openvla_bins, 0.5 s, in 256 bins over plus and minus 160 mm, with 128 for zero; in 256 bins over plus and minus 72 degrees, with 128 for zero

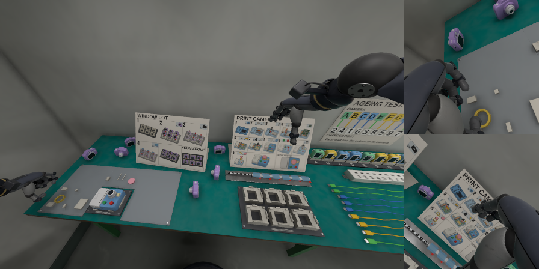R 262 -19 440, 0 76 65, -11 -64 76, 96, tips 15 -12 123, 21 106 124, 4 106 125, -13 107 122, -28 104 102. L -656 240 584, 11 75 65, 12 64 -76, 26, tips 16 -19 106, 16 -75 108, 6 -44 74, -9 -40 66, -21 -39 59. Base. Camera 658, 0 -76 -65

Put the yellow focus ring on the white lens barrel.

128 128 128 128 128 128 255 128 128 128 128 128 128 128 128 128 128 128 128 128 128 128 110 162 157 129 106 108 70 128 128 128 128 128 128 128 128 128 128 128 128 128 128 128 128 128 128
